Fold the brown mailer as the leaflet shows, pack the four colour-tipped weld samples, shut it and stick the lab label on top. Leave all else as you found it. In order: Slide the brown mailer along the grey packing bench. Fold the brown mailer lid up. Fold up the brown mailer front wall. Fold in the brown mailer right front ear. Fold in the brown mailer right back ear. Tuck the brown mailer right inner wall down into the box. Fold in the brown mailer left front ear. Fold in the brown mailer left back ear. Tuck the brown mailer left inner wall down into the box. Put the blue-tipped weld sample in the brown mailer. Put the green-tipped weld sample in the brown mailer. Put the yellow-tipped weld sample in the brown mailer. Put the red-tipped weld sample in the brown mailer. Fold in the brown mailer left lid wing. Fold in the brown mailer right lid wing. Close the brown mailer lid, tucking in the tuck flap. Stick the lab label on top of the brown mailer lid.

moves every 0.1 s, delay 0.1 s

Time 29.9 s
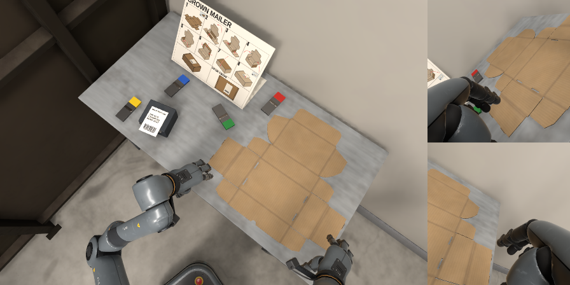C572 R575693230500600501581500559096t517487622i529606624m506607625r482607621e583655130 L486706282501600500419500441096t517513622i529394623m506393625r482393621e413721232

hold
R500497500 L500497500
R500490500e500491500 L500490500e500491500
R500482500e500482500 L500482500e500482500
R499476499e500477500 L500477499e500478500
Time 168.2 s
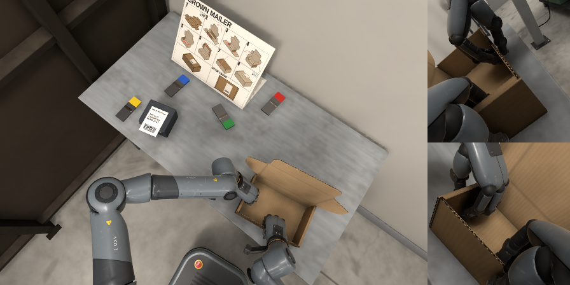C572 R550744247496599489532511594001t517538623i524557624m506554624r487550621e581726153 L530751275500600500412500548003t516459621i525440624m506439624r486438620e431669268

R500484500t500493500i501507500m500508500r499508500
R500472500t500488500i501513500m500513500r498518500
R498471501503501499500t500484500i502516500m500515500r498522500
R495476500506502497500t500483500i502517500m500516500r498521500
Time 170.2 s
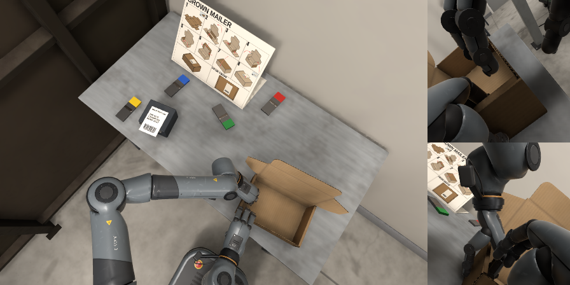C572 R524733256525586545542449575052t517513623i527581624m506581624r484581621e570729162 L530751275501600500413500549003t516459621i525440624m506439624r486439620e431669268

hold
hold
R502501501
hold
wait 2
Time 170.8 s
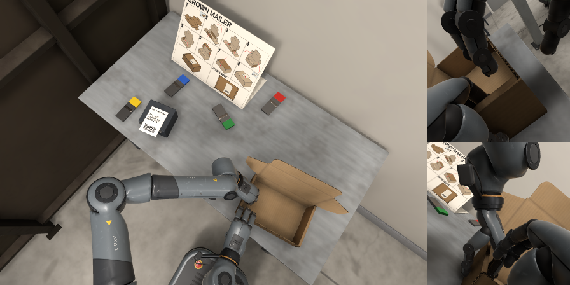C572 R524733256525586545542449575052t517513623i527581624m506581624r484581621e570729162 L530751275501600500413500548003t516459621i525440624m506439624r486439620e431669268

R500501501 Lt508470484i499518493r500504498
R500503501
R500505501
R500506500
R500506500
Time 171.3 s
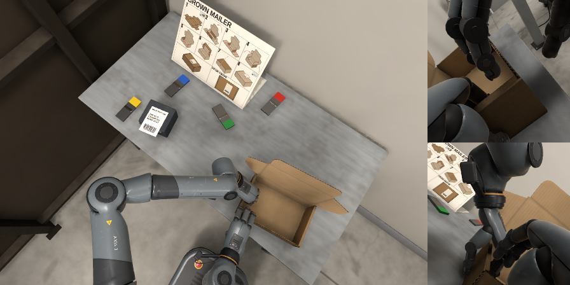C572 R524735256525586545542449575052t517513623i527581624m506581624r484581621e570729161 L530751275500600500413500549003t517459621i525440624m506439624r486439620e431669268

R500506500
R501506500
R501507500
R500507501
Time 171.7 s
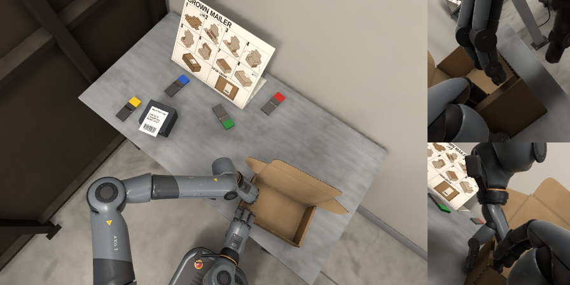C572 R524737256525586545542449575052t517513623i527581624m506581624r484581621e570729161 L530751275500600500413500549003t517459621i525440624m506439624r486439620e431669268

R500506501
R500505500
R501506500
R501507501i500498500
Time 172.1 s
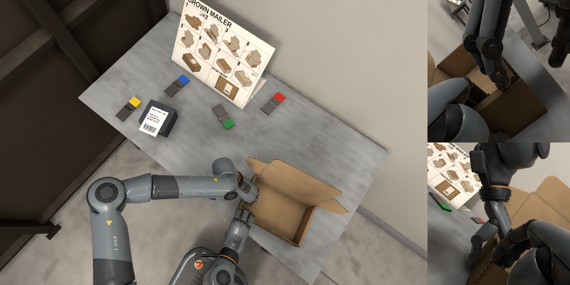C572 R524739256525586545541448575053t517513623i527583624m506581624r484581621e570729160 L530751275500600500413500549003t517459621i525440624m506439624r486439620e432669268

R501508501
R502509502i500496501
R502510502i499494501
R502511502
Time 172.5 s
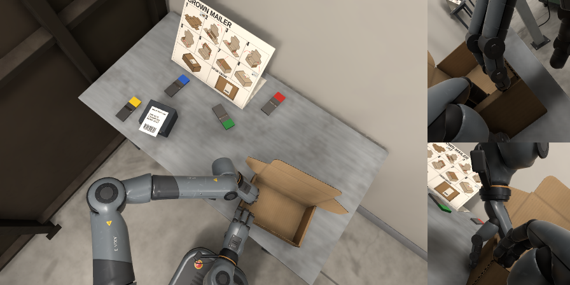C572 R523739255525585547541447574054t517513623i527585625m506581624r484581621e570729159 L530751275500600500413500549003t517459621i525440624m506439624r486439620e432669268

R502512503i499492500
R502512503i499491500
R501501502500500500500i499490500 L501501502500500500500
Ri499488500
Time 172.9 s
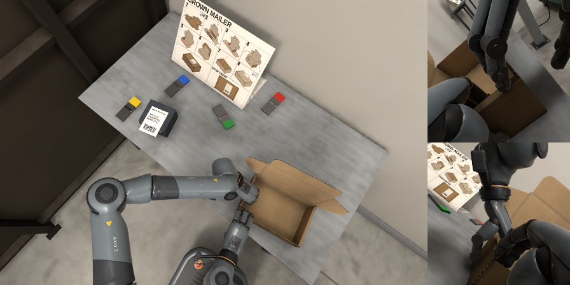C572 R523739255525584548541445573054t517513623i527584625m506581624r484581621e571729159 L530751275500600500413500549003t517459621i525440624m506439624r486439620e432669268

Ri499489500
hold
hold
Ri499491499
hold
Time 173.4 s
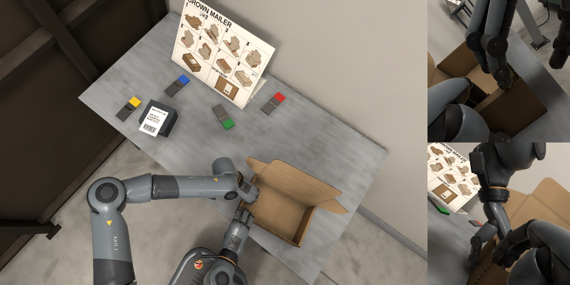C572 R524739256525584548541445573052t517513623i527581625m506581624r484581621e571729159 L530751275500600500413500549003t517459621i525440624m506439624r486439620e432669268

R500502500 L500502501
R500500500 L500504501
R501500500 L500505501
R502500499 L500506501
R503502499 L500507501
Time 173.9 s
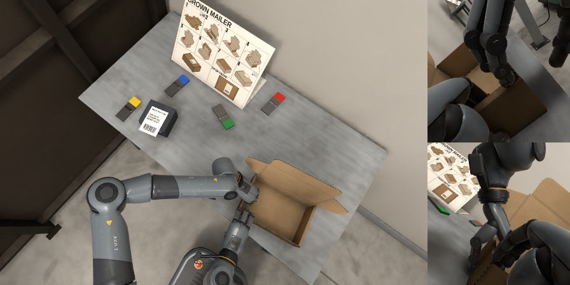C572 R523738256525584548541446573050t517513623i526578625m506581624r484581621e571729159 L530751275501600500413501549003t517459621i525440624m506439624r486439620e432669268

R502505500i500496499 L500508501
R502508501i500497499
R502510501i500498499 L500509501
R502511502i500497500
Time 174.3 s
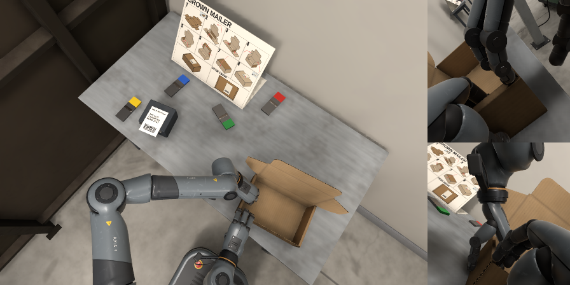C572 R523738255525584549541445573051t517513623i526579624m506581624r484581621e571729159 L530751275501600501413501549003t517459621i525440624m506439624r486439620e432670268

R503512502
R503513503i500496501
R503514503 Lt506471485r500504498
R504514504
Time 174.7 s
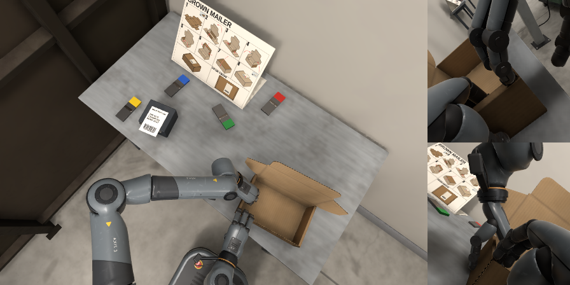C572 R523739255525583550541444572053t517513623i527583624m506581624r484581621e571730158 L530751275501600501413501549003t517459621i525440624m506439624r486439620e432670268

R504513504i499492500
R504513504i499490500
Rm500500501
Ri499489500
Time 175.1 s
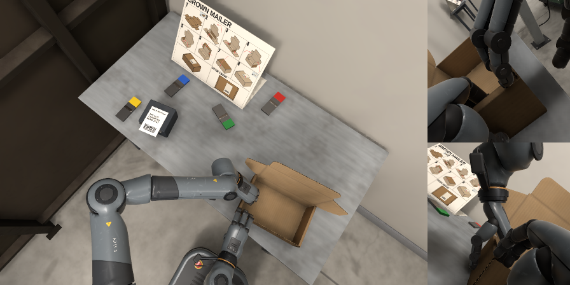C572 R523740255526582551541443571054t517513623i527585625m506581625r484581621e571730158 L530751275501600501413501549003t517459621i525440624m506439624r486439619e432670268

Ri499488500
Ri499487500
R504508504 L500507502
R504501504i499486500 L500505502
R507493502i499486499 L501503502
R510486498i499488499e506497501 L501502501
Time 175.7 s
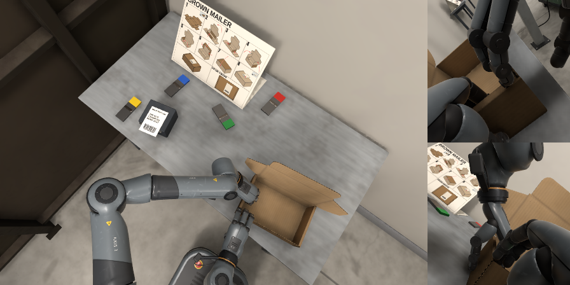C572 R524738255525584549541445573050t517513623i526576625m506581625r484581621e571730158 L530751275501600500413501549003t517459621i525440624m506439624r486439619e432670268

R520480491i499494499e514495495 L503501499
R531476484i500505500e523493484 L506501495
R536481481496497501500i501509500e529490476 L511501491
R535487484491493502500i501509500e531486476 L516501488
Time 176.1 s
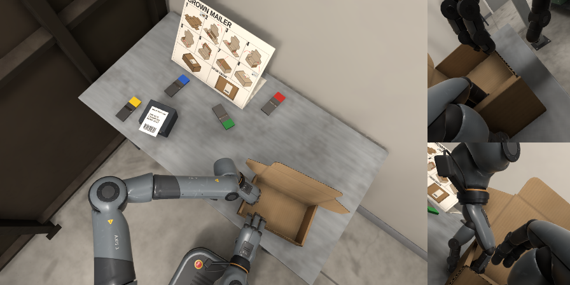C572 R535729249524586546540448575049t517513623i526576624m506581625r484581621e580727152 L533751273500600500413500549003t517459621i525439624m506439624r486439619e433670268

R532491486488490502500e530484478 L517501487
R530492487487489502500e529481478 L516501488
R529492487487489502500e528479478 L513501489i499519492m500511495r499503499
R529492487488490503500e527476479 L510501492
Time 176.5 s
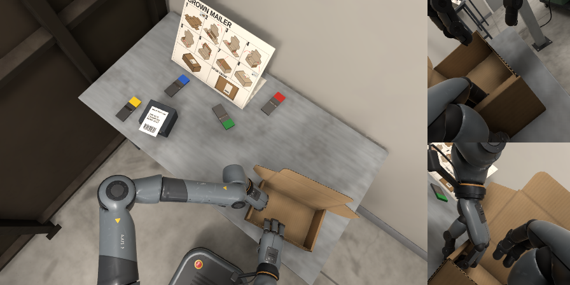C572 R549726243514594532529465589052t517513623i527580624m506581625r484581621e593718142 L539751268500600500413500549003t517459621i525439624m506439624r486439619e438670269

R527492488488490503500e503498476 L505501496
R524491490489490502500e455536477 L502501499
R525492490490491501500e424552488
R528493489489491501500e436536504
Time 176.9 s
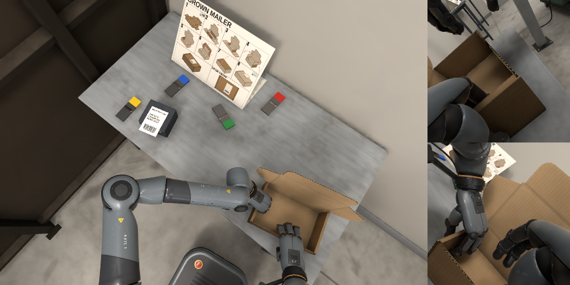C572 R560722237506598518516482597052t517513623i527580624m506581625r484581621e579728134 L541751267500600500413500549003t517459621i525439624m506439624r486439619e439671270

R530494488488490501500e474513514
R531494488487489502500e503499516
R527494489488490502500
R515496494
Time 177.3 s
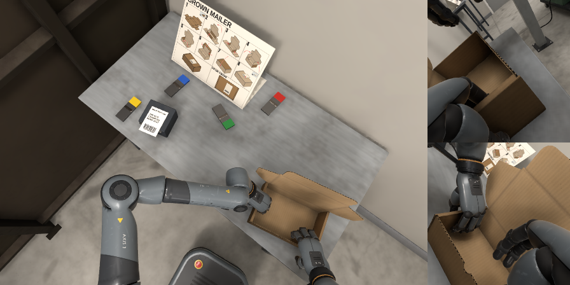C572 R572720231500600500500500600052t517513623i527580624m506581625r484581621e575730140 L541751267500600500413500549003t517459621i525439624m506439624r486439619e439670269

R503499498498499500500
R499500500
hold
hold
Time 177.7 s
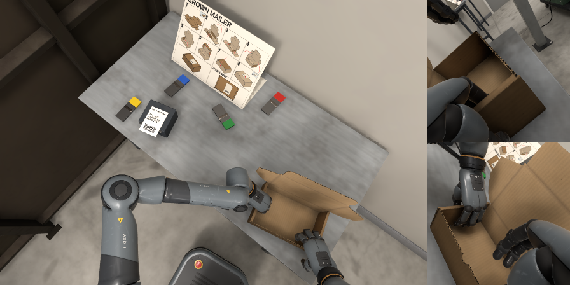C572 R573719230500600499499501600052t517513623i527580624m506581625r484581621e576730140 L541751267500600500413500549003t517459621i525439624m506439624r486439619e439671270

hold
R499500500
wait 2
R504485515502501500500 Lt505475488i499518493m500510496r499502499
R508469529504503500500 Lt502488495i500508497m500505498r500501500
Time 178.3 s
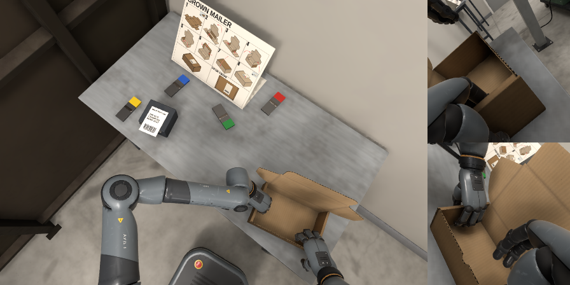C572 R573717232500600500500500600052t517513623i527580624m506581625r484581621e577729143 L541751267500600500413500549003t517459621i525439624m506439624r486439619e439671270

R508460533505504500500 Lt500500499i500499500m500499500r500499500
R506458529507505499500 Lt500501500
R501455522508506499500 L500500501t500501500i500499500m500498500r500498500
R497453517509506499500 L500496500t500502500i500498500m500498500r500497500
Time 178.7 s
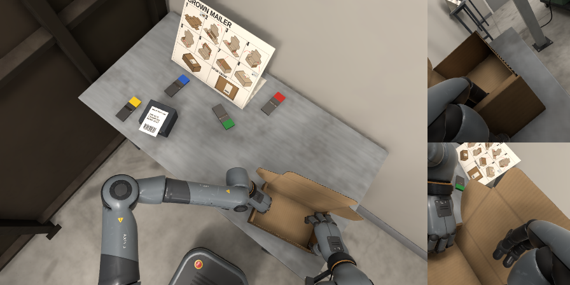C572 R576699245501600509507491599052t517513623i527580624m506581625r484581621e582723162 L541751267500600500413500549008t517461621i525437625m506437624r486438619e439671269

R494451514510507499500 L501487500500498500500t500503500i500497500m500496500r500496500
R493451513511508499500 L501478500500497500500t500515501i501490500m500491500r499490501
R497455518512508498500 L501473500500497501500t500519502i501486500m500486500r499486502
R503461526512508498500 L501471500500497502500t500518502r499486501
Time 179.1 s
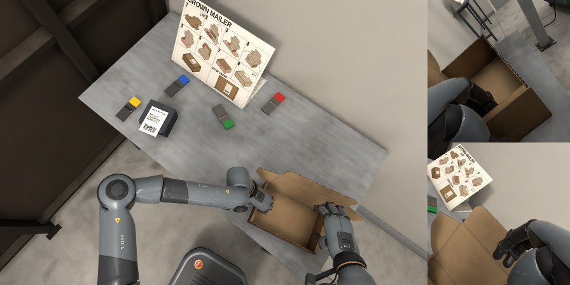C572 R574678253505597524518475595052t517513623i527580624m506581625r484581621e584714176 L541743267500600500411500546030t517474623i526427625m506428625r485427620e437667270

R511469535510507498500 L501467502501496503500r499493500e497479501
R515477538508505498500 L498464502502495504500t500505500i500499500r500499500e498475500
R511487524505503499500 L493458502501490503500
L487452502500485501500
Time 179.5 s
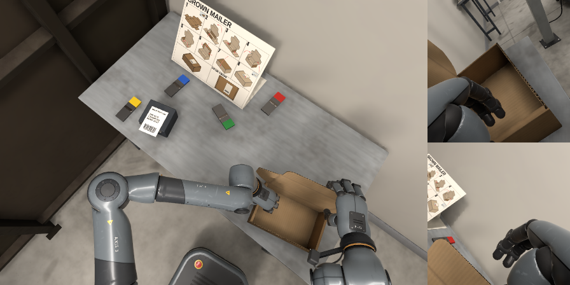C572 R579667267509594534525465590052t517513623i527580624m506581625r484581621e586707184 L540728268495600502407495537046t517484623i526422625m506421624r485421621e435657269

R499500499 L483451504500482500500t500501500
R499500499 L481452507500481500500
L481455510500481500500
L480457513500481500500e476477484
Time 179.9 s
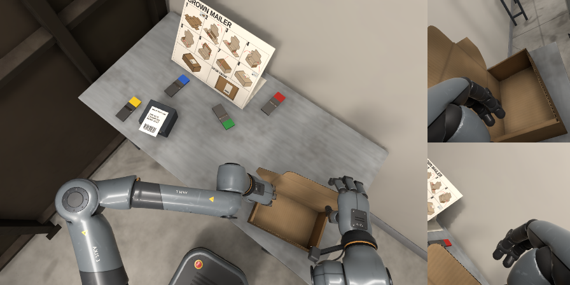C572 R579667267510593535525464590052t517513623i527580624m506581625r484581621e586707183 L532707271495600501401495510047t517485623i526422625m506421624r485422621e423647264

L478458516500481500500
L476459518500482500500
L475461519499482500500
L475462522499481501500
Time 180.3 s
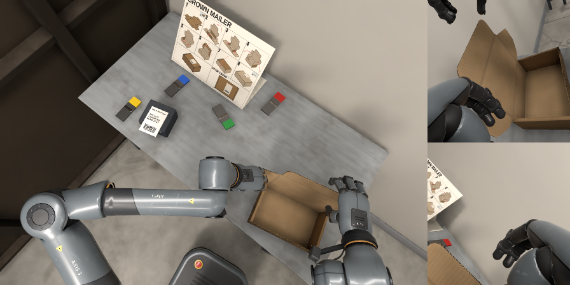C572 R579667266510593535525464590052t517513623i527580624m506581625r484581621e586707183 L522689279496600499402495482047t517485623i526422625m506421624r485422621e413639256

L474463524500481501500
L474464525500482500500
L473465526500482500500
L472465527500481500500
